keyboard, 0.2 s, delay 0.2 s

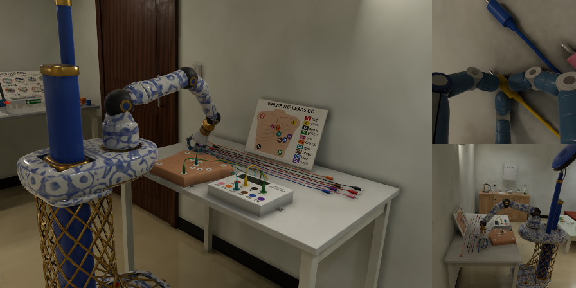R -115 607 1945, -45 83 33, 67 56 -48, 13, tips 0 -14 133, 13 7 132, -13 6 133. Base. Camera 614, 1 28 96, 100 -3 0

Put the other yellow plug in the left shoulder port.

> d1 r12 s1 x13 thumb 0 1 0 index -2 -1 -1 middle 1 -1 -1
